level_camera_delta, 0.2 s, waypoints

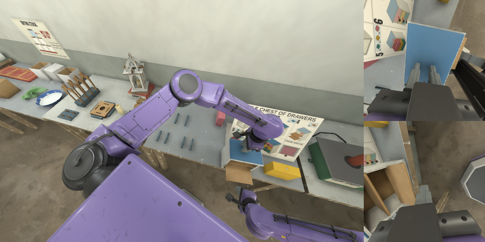R 295 713 75, 13 82 56, -17 57 -80, 0. L 315 574 246, 1 100 3, -21 3 -98, 24. Base. Camera 772, 0 81 58, 100 0 0

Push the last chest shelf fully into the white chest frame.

R504499515 L500510500 B500500500
